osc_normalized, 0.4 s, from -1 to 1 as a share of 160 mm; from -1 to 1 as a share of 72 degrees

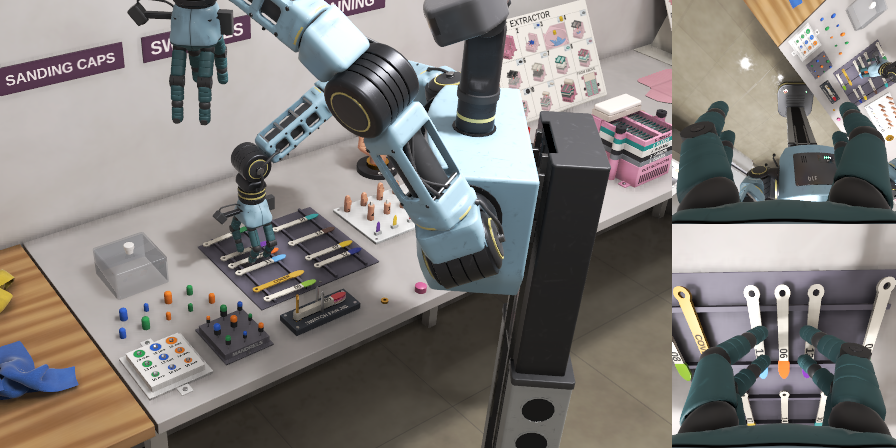R 467 -328 32, 0 0 -100, 65 -76 0, 32, tips 19 -24 131, 19 24 131, -19 24 131, -19 -24 131. L 454 140 624, 0 0 -100, 0 -100 0, 112, tips 19 66 131, 19 -66 131, -19 -66 131, -19 66 131. Base. Camera 187 1280 1168, 5 -84 -55, -100 -8 3

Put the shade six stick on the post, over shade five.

[0.002, -0.007, -0.092, 0.000, 0.000, 0.000, 0.69, 0.000, 0.052, 0.000, 0.000, -0.051, 0.000, 0.000, -0.049, 0.000, 0.000, 0.051, 0.000, 0.000, 0.000, 0.000, 0.000, 0.000, 0.000, -1.00, 0.000, 0.000, 0.000, 0.000, 0.000, 0.000, 0.000, 0.000, 0.000, 0.000, 0.000, 0.000, 0.000, 0.000, 0.000]
